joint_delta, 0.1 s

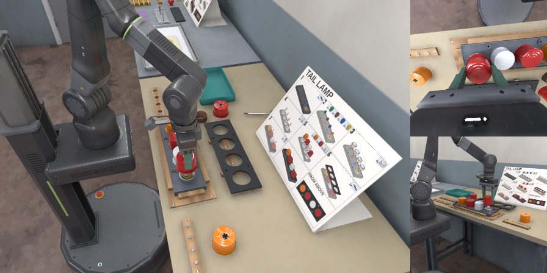R joints 39 24 100 0 56 -38, 332 -302 112, 0 1 -100, 1 100 1, 57. Torso joints 446. Base. Camera 236 -892 760, 18 70 -69, 97 -25 0

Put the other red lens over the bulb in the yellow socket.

R507506501497493495495 B500500500
